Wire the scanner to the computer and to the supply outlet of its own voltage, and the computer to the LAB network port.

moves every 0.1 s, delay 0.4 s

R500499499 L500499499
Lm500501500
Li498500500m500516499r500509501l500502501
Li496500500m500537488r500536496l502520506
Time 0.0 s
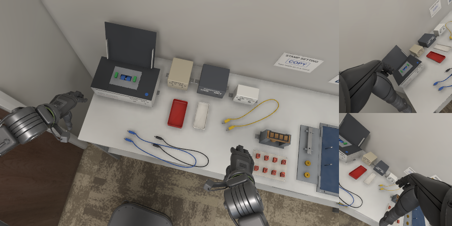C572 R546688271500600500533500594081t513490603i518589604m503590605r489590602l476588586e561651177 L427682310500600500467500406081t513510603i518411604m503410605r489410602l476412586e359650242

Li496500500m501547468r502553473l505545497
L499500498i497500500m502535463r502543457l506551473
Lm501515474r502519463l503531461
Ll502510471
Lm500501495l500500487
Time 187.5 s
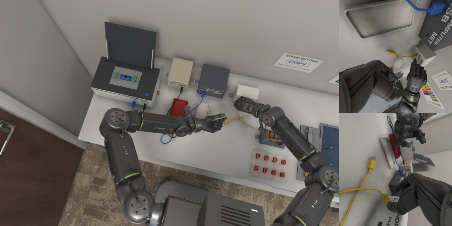C572 R585773351509583554403496522012t513522604i513557606m505536562r492533555l482533549e637723259 L560758331588462528458410511014t513479604i512443606m506463562r491466556l482467550e449715309

R499498498500499500500t500497501i500503500 L499499498
R499490493501495499500 L497500497495498502500
R500481486502490497500 L494501496489496505500
R501472478504484496500t500499500 L493501494482494508500
R502467472505480495500 L494502494477492510500
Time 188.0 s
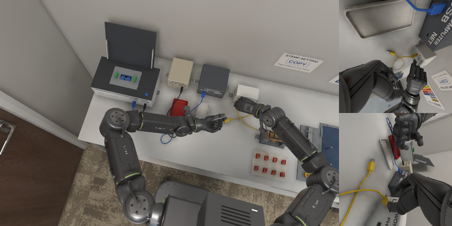C572 R585772351509584554403496522013t513522604i513557606m505536562r492534555l482533550e638722259 L560758331588462529458410511014t513479604i512443606m506463562r491466556l482467550e449715309

R503465470505477495500 L498502495474491511500
R504464470505476495500 L501502498473490512500
R504465471505475494500 L504501500473490512500
R504465471505475494500 L505500501473491512500
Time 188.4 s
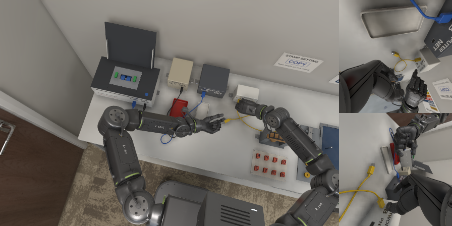C572 R585766346504582558400499509017t513519605i513560606m505536562r492534555l482533550e640720256 L558759330588473538463410522014t513479604i512443606m506463562r491466556l482467550e449711310

R504465470505475494500 L506500501473491511500
R504465469504475495500e508485490 L507500501473491511500
R505464469504475495500 L508501501473490512500
R505463469504477495500 L508501502473491512500
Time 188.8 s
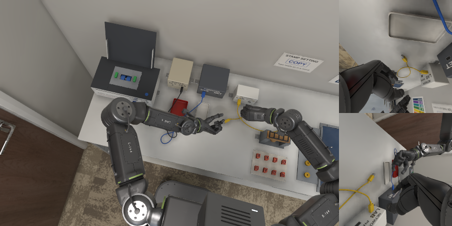C572 R586752335491577563403507477017t513518605i513560606m505536562r492534555l482533550e646715249 L559761330584503554471418550014t513479604i512443606m506463562r491466556l482467550e458693313

R505467472504482496500 L508501502473491512500
R503473476502488497500 L508501503474491511500
R502483485501493498500 L508502503474490511500
L508503503474490511500
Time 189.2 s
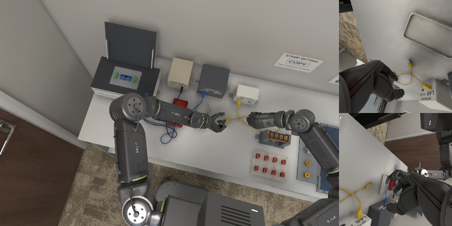C572 R588739324477574563414515451017t513518605i513560606m505536562r492534555l482533550e649710245 L562763331576533557475435572014t513479604i512443606m506463562r491466556l482467550e469683314

R499497498 L509504503473491511500e527504500
L508504504473491511500e523515503
L508506504473491511500e519523504
L507507503474491511500e520529505
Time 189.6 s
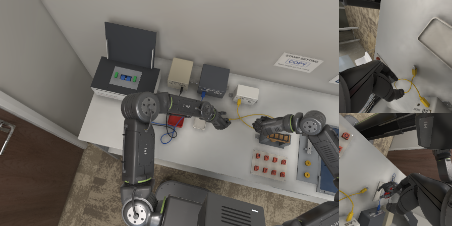C572 R589732318472573562421519442017t513518605i513560606m505536562r492534555l482533550e651708242 L564764332565557551473454585014t513479604i512443606m506463562r491466556l482467550e476679313

L506510503474491511500e518535504
L506512503475491511500e520540503
L504517503480493508500e515541501
Re499502502 L503518502487495505500e512536500
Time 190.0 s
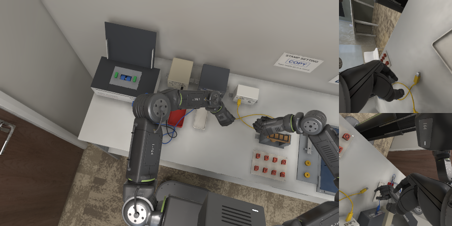C572 R589732318472574562421519442017t513518605i513560606m505536562r492534555l482533550e651707242 L567767333551579534468480593014t513479604i512443606m506463562r491466556l482467550e485682313

L500514500494498503500e507524500
L499506499498499501500
hold
hold
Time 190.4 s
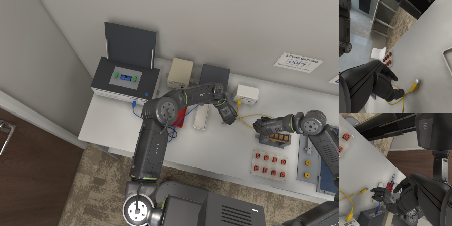C572 R589732318472574562421519442017t513518605i513560606m505536562r492534555l482533550e651707242 L569772334538591514460502592014t513479604i512443606m506463562r491466556l482467550e491694315

L499500499
hold
L499504499500499500500
L499509499
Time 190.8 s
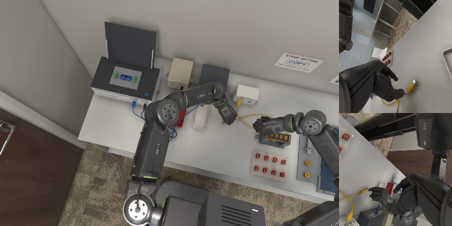C572 R589732318472574562421519442017t513518605i513560606m505536562r492534555l482533550e651708242 L569775334536592511459505591014t513479604i512443606m506463562r491466556l482467550e492700314

L498515499e500517499
L498518499500499500500e501524500
L498521499e499526498
L499521499e503524497
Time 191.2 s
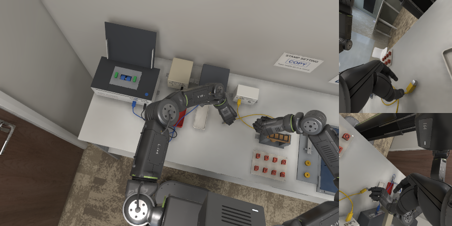C572 R589732318472574562421519442017t513518605i513560606m505536562r492534555l482533550e651708242 L569776334536593512458505591014t513479604i512443606m506463562r491466556l482467550e492700314

L499517499
L499512499
hold
hold
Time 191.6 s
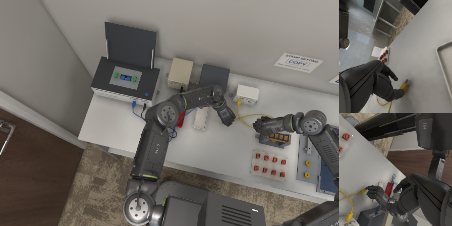C572 R589732318472574562421519442017t513518605i513560606m505536562r492534555l482533550e651708242 L569784334536593512457505590014t513479604i512443606m506463562r491466556l482467550e492708314

L499500499
Lt499497500i500504500
Lt500495500i501506500
Lt500495500i501506500
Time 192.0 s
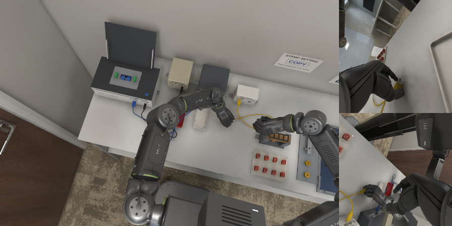C572 R589732318472574562421519442017t513518605i513560606m505536562r492534555l482533550e651708242 L569787334536593512457505590014t513479604i512443606m506463562r491466556l482467550e493711314

Lt500496500i500506500
Lt500496500i500506500
Lt500496500i500506500
Lt501498499i501504498
Lt501493498i501508497m500500499r500500499l500500499
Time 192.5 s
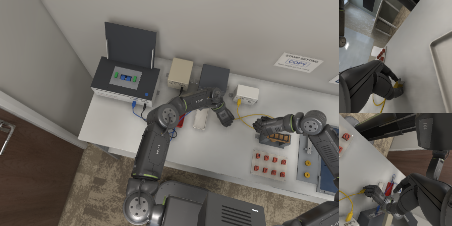C572 R589732318472574562421519442017t513518605i513560606m505536562r492534555l482533550e651708242 L569787334536593512457505590006t512475604i513448606m506463562r491466556l482467550e493711313

Lt501487496i502513495m500500497r500500497l501500498
Lt501485495i502513495
Lt502485495m500500497l501499498
Li502514495m500500497r500500498l501500498
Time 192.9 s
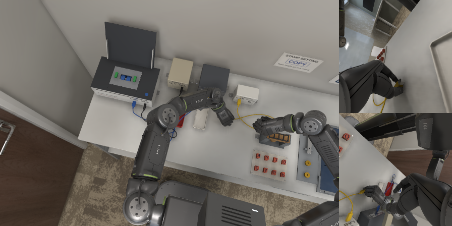C572 R589732318472574562421519442017t513518605i513560606m505536562r492534555l482533550e651708242 L569787334536593512457505590004t512474605i513452606m506463562r491466556l482467550e493711313

Lr500500498l500500498
Lm500500497r500500498l500500498
hold
L498499499m500500498r500500498l500500498
